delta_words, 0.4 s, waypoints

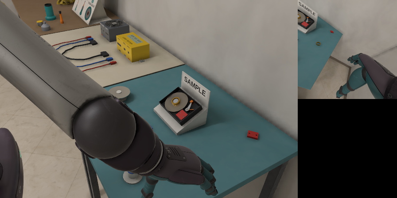R 44 425 306, 0 100 0, 93 0 38, 96, tips 15 -12 123, 21 106 124, 4 106 125, -13 107 122, -28 104 102. Base. Camera 668, 0 58 82, 100 1 0

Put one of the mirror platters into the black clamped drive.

R right 3 down 2 away 5 tipaway 0 B574541501
